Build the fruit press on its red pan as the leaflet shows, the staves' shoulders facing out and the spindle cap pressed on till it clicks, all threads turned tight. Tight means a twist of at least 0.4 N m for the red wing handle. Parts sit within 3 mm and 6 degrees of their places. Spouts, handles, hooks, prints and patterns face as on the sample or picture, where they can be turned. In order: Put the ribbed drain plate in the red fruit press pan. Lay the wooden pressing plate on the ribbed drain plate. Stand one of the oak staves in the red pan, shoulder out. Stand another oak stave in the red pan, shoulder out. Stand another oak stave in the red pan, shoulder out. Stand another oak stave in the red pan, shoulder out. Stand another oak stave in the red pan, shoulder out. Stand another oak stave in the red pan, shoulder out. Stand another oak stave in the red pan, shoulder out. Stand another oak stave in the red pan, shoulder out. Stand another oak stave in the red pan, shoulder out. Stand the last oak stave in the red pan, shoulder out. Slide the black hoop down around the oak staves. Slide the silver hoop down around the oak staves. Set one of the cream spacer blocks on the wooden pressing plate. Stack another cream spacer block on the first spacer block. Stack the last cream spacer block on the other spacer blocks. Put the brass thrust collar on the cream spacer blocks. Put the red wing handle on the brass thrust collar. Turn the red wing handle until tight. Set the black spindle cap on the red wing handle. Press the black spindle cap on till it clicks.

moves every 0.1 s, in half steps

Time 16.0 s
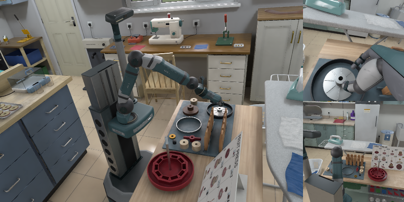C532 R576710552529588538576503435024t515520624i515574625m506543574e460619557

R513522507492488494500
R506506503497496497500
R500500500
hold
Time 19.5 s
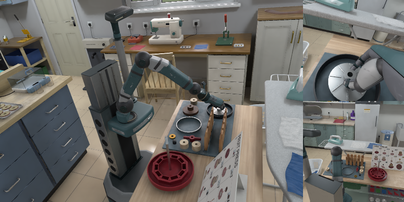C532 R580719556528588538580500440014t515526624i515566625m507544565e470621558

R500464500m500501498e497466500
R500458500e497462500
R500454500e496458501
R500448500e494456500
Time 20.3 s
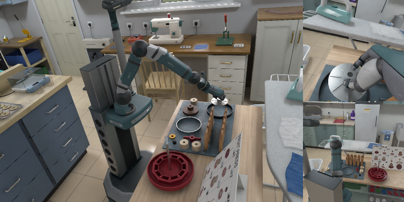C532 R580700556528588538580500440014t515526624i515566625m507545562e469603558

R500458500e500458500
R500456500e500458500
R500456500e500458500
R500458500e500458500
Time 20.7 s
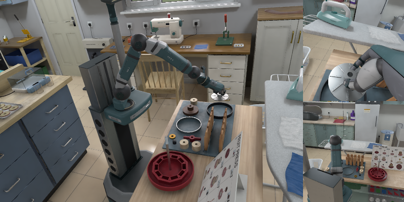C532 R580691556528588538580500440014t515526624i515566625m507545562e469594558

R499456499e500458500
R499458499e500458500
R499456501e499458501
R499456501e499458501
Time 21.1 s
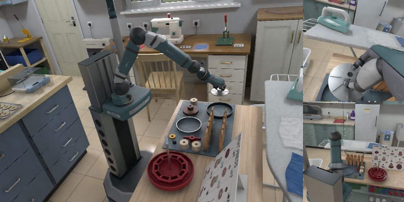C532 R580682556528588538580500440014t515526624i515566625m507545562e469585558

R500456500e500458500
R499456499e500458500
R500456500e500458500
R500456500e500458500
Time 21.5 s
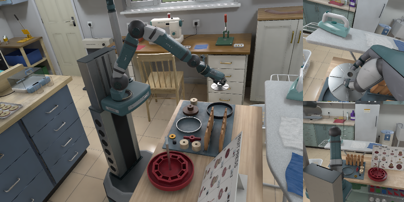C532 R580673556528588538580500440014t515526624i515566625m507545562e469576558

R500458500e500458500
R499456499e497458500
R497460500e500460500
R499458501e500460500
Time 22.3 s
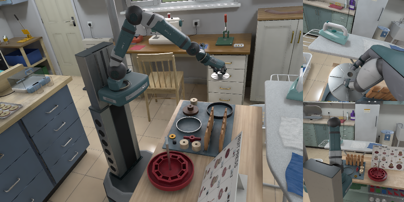C532 R580656556528588538580500440014t515526624i515566625m507545562e469558558

R500460500e500460500
R500458500e500458500
R497456500e500458500
R497456500e500458500
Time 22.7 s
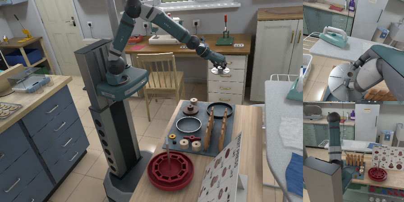C532 R580646556528588538580500440014t515526624i515566625m507545562e469549558

R500456500e500458500
R500456500e500458500
R500456500e500458500
R500456500e500458500
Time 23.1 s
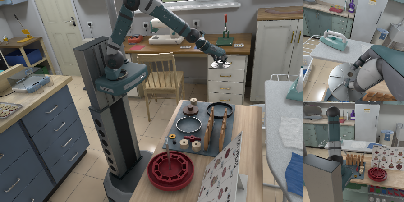C532 R580637556528588538580500440014t515526624i515566625m507545562e469540558

R500456500e500458500
R497456500e497458500
R497458500e499460501
R500462500e501460499
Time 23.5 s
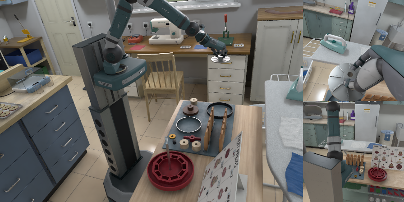C532 R580628556528588538580500440014t515526624i515566625m507545562e469531558

R500468500e506462500
R500474500e506468500
R499480499e503478500
R497488500e500488500
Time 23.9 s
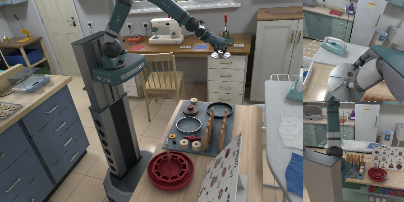C532 R580623556528588538580500440014t515526624i515566625m507545562e470525558

hold
R500496500
hold
hold
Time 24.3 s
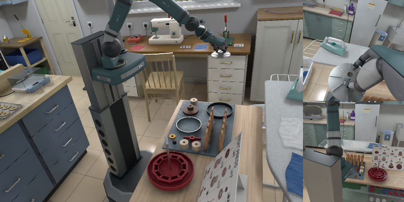C532 R580623556528588538580500440014t515526624i515566625m507545562e470524558

R499496496
R494502475500506500500
R488510445500510500500
R479518411500516500500
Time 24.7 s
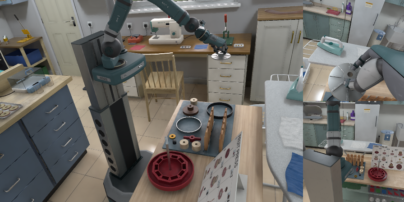C532 R579624551529588536577500437014t515526624i515566625m507545562e470524556

R472522387500522500500
R464526375500526500500
R458528373500526500500
R451528374499526499500
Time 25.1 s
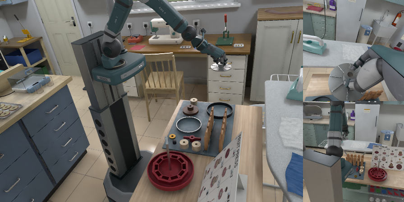C532 R572629526536588531565500424014t515526624i515566625m507545562e470525549

R444530375499526499500
R438528378499526501500
R433528381499526501500
R427528386500526500500
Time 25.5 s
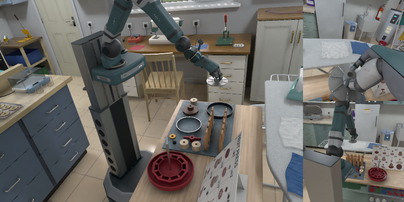C532 R561636501541588524550500413014t515526624i515566625m507545562e469527540

R421530389500526500500t503515496
R416530392499526501500
R411528393499526501500
R406530399500526500500
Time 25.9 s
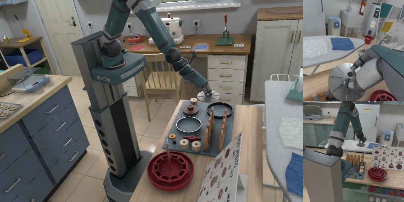C532 R544643478545588515532500405014t516526624i515566625m507545562e466528531

R401530406500528500500
R396528412500528500500
R392530416499526501500
R387532420499526501500
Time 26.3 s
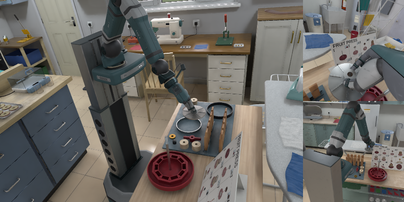C532 R523649459547588506513500401014t516526624i515566625m507545562e461531521

R384530426499528501500
R383530436500528500500
R387528443500526500500
R408522459499520501500
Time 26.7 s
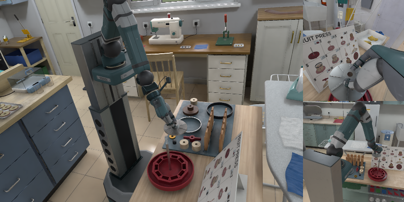C532 R500656445547588497493501400014t516526624i515566625m507545562e454534513

R432514471499514501500
R462508484
hold
hold
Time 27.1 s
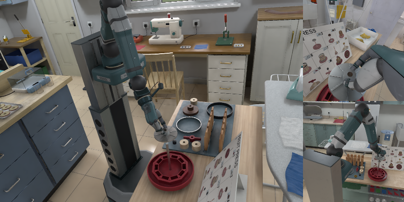C532 R491658441546588494487500401014t516526624i515566625m507545562e451535510

hold
R497504503497500500500
R497512503494500500500
R497518503
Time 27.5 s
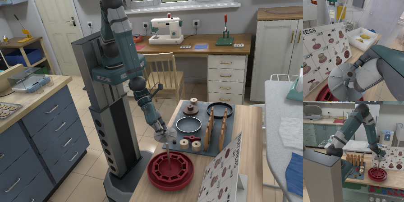C532 R491660442547588492487498401014t516526624i515566625m507545562e452536509

R500520503
R501524501500500500500
R500534500
R500556500
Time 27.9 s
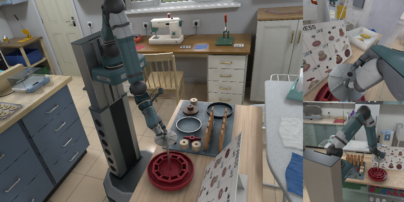C532 R491666442547588492487498401014t516526624i515566625m507545562e454540505

R500574500
R500584500
R500588500t501515496
R499588501
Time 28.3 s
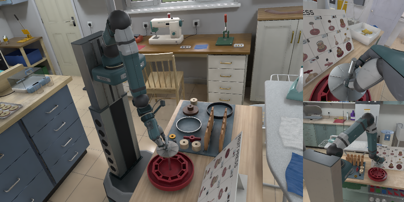C532 R491681442547588492487498401014t516526624i515566625m507545562e458554495

R499586501
R497586500
R497586500
R497580500
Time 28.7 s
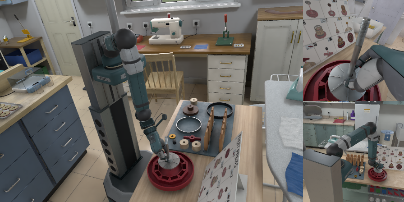C532 R491703442547588492487498401014t515527624i515566625m507545562e461572487

R499572501
R499552501
R497530500
R497512500
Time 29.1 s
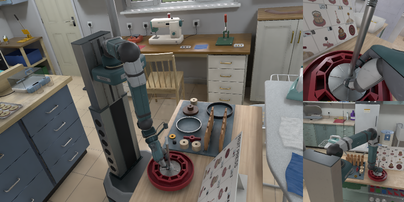C532 R491715442547588492487498401014t515527624i515566625m507545562e463583485

hold
hold
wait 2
R500498500t500507498i501492498
Rt499500500i500499500
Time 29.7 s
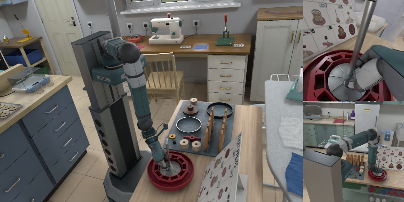C532 R491715442547588492487498401014t516526624i515566625m507545562e463584485

Rt500498500i500502500
Rt500496500i500504500
Ri500504500
Ri500504500m500500501
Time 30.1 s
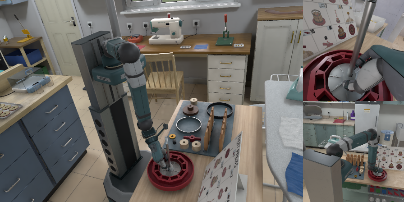C532 R491715442547588492487498401021t515522624i515570626m507545562e463584485

Rt500499500m500499505
Rm500498507
Rm500498508
Rm500500506
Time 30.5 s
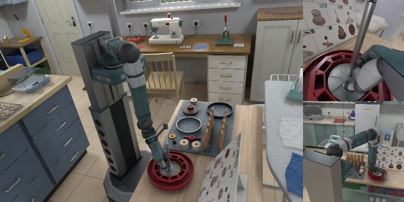C532 R491715442547588492487498401021t515522624i515572626m507542570e463584485

Rm500501505
Rm500500502
Rm500500502
R499488501t500494500i500506500
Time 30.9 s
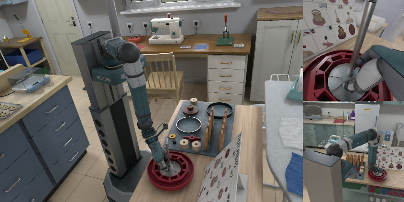C532 R491715442547588492487498401022t515521624i515573626m507543574e463584485

R496468501
R484452501500502500500
R470444504500506500500
R467442504500506500500
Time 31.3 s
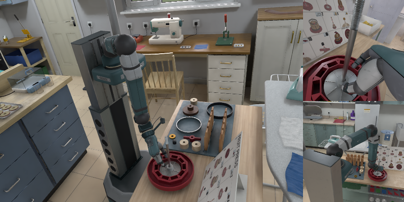C532 R487705442546588490485497401030t515516624i515578626m507543574e460575486

R475440506500504500500
R487426507
R500402506
R508382506500498500500
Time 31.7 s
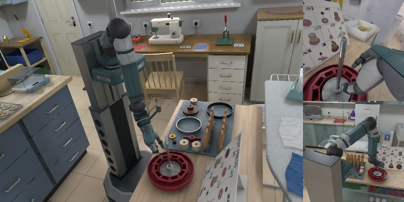C532 R484686443546588490484497401030t515516624i515578626m507543574e456559491

R513370510
R517368511501496501500
R521374516501494501500
R530400521500492500500
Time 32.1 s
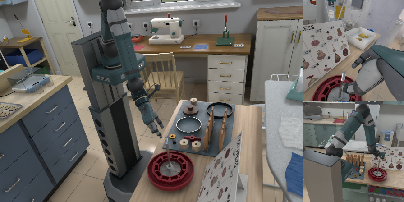C532 R488659446546588492487497401030t515516624i515578626m507543574e451536508

R538438530500490500500
R554478543501486499500
R572512561501480499500
R584534577500476500500
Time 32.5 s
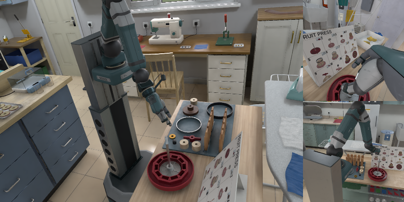C532 R500656457547588497499498400030t515516624i515578626m507543574e454530517

R586546590500472500500
R583552598503472500500
R577552601503472500500
R574552606501472499500
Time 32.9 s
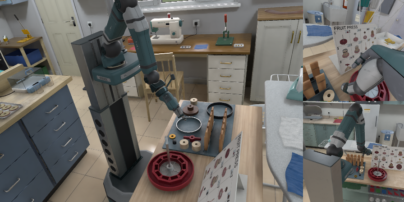C532 R516667478546588508520498402030t515516624i515578626m507543574e466536517

R567552611501470499500
R560554615500470500500
R555556618501470499500
R547556622501470499500
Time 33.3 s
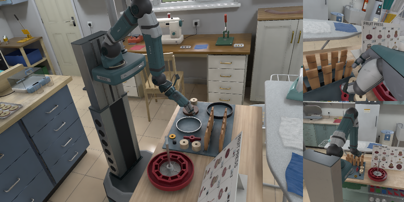C532 R528678502543588518540499408030t515516624i515578626m507543574e482545522

R540554623501470499500
R532556623501470499500
R525556625501470499500
R518556626503470500500
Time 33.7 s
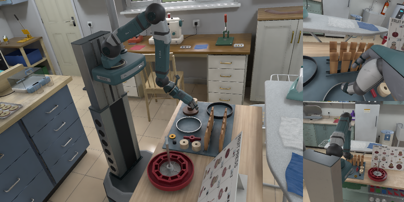C532 R533690528538588527559499419030t515516624i515578626m507543574e496556532

R509558629501468501500
R501558626500468500500
R495556620501470499500
R490550606503474500500
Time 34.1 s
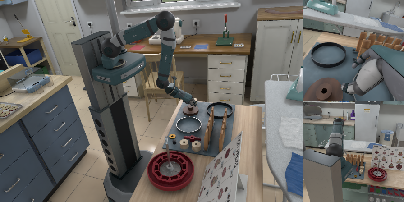C532 R533702553531588535576499435030t515516624i515578626m507543574e507569547

R490538581501480501500
R493522549500486500500
R497508523
R499502507
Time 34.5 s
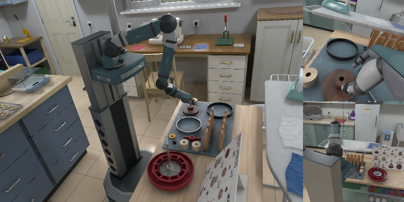C532 R532706562528588538581500441030t515516624i515578626m507543574e510575555

hold
hold
R506514509500498500500
R510530516500496500500
R511536517500496500500
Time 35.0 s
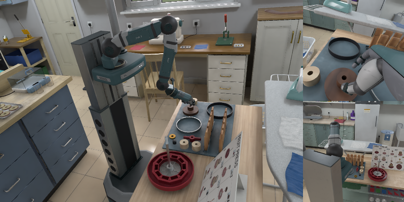C532 R533710564527588538582500443030t515516624i515578626m507543574e511578557

R510536516500496500500
R504528510
R501520504
R500512500
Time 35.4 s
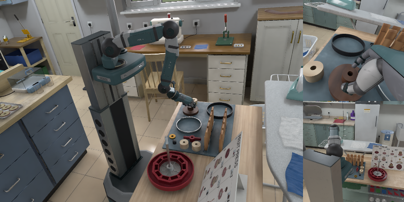C532 R534716566526588539583500444030t515516624i515578626m507543574e512585559

hold
hold
hold
Rt500505500i500494500
hold
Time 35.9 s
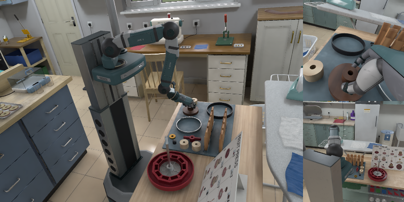C532 R534716566527588539583500444027t515518624i515575626m507543574e512585558

Rt500505500i500494500
Rt500504500i500499500
hold
Rt500503500i501493499m500500499
Rt501509498i502486497m500500497
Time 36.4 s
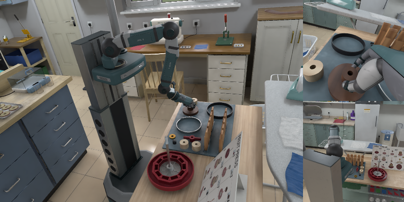C532 R534716566526588539583500444022t515521624i515572626m507543574e512585558

Rt501511498i502484497
Rt501512497m500500497
Rt501514497i501486497m500500497
Rt501515497m500500497
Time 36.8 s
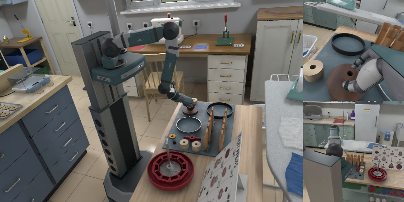C532 R534717566526588539583500444021t515521624i515570625m507543570e512585558

Rm500500497
hold
R500486497m500500497
R503464492500502500500
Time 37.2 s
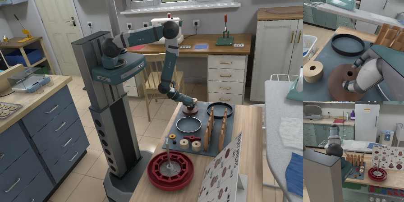C532 R534715566526588539583500444020t515521624i514570625m507543566e512584558

R507444470500508500500m500500497
R513434439500516500500
R515430412500524500500t502516497i503484496m500501498
R515430398500526500500
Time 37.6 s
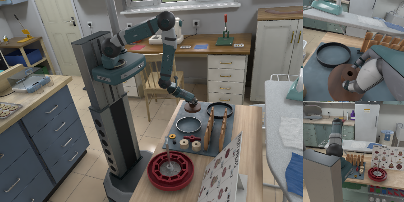C532 R537700551532588535575500433021t515522624i515570625m507544564e508570550

R509432393500528500500m500501499
R503434390500528500500m500501499
R498434387500528500500
R489436387500526500500
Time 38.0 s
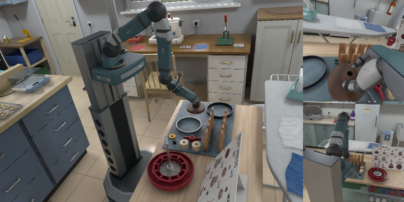C532 R538686528538588529560501420021t515522624i515570625m507545563e497555537

R484440387499526501500
R479442385499526501500
R474444385499528499500
R465448385499528499500
